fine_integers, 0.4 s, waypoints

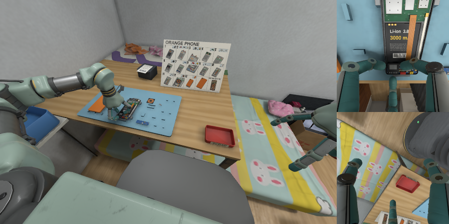R 334 -307 197, 0 0 -100, 0 100 0, 142, tips 0 -82 147, 71 41 147, -71 41 147. L 418 381 27, 0 0 -100, 50 -86 0, 36, tips 0 26 133, 23 -13 133, -22 -13 133. Base. Camera 100 21 501, 64 17 -75, 26 -97 0
33408,-30699,19730,-38,-31387,5,14210,0,-8184,14667,7070,4081,14674,-7073,4081,14673,41834,38110,2708,-30313,-8196,36,3559,0,2597,13278,2254,-1267,13295,-2220,-1266,13291,0,0,0

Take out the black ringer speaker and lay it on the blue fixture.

33409,-30740,19720,-41,-31397,0,14210,0,-8180,14669,7067,4080,14675,-7068,4078,14675,41831,38104,2276,-30275,-8342,1,3365,0,2320,13296,1857,-1073,13292,-1973,-1122,13288,-10,-4,-1
